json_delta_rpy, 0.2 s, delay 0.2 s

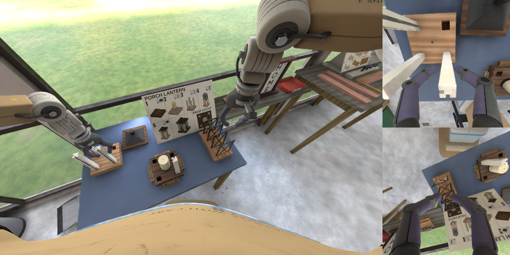R 384 -139 345, 0 0 -100, 0 100 0, 19, tips 0 -18 146, 0 18 146. L 350 436 136, -1 0 -100, 41 -91 0, 34, tips 0 25 146, 0 -25 146. Base. Camera 91 4 708, 60 1 -80, 3 -100 0

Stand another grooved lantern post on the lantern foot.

{"right": {"grip": 0.16}, "left": {"position": {"x": 0.4, "y": 0.3, "z": -6.1}, "grip": 0.16, "thumb": {"thumb_x": 0.0, "thumb_y": -3.5, "thumb_z": 0.0}, "index": {"index_x": 0.0, "index_y": 3.0, "index_z": 0.0}}}
